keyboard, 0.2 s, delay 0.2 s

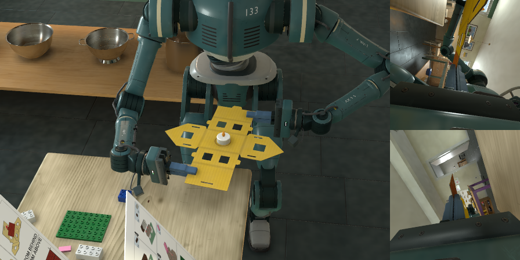R -36 1086 1186, 96 -1 -29, 7 98 19, 0. L 136 1077 1418, -99 0 16, 1 -100 0, 0. Camera 1967, -2 62 78, 100 3 0

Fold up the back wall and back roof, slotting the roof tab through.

R> a1 r8 s2 k7 j2 x1 L> a1 r7 s4 i5 l2 x1
